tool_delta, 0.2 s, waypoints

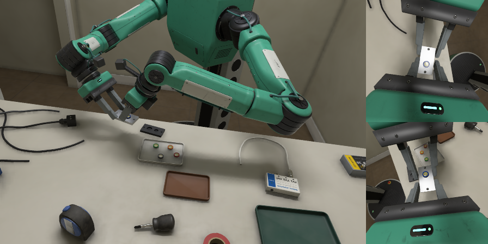R -156 488 689, 66 69 -29, -40 1 -91, 39. L -123 481 675, -45 87 21, 40 -1 92, 38. Camera 576, 6 59 80, 99 -10 0

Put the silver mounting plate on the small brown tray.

R500500500500500500461 L498499493500508500515
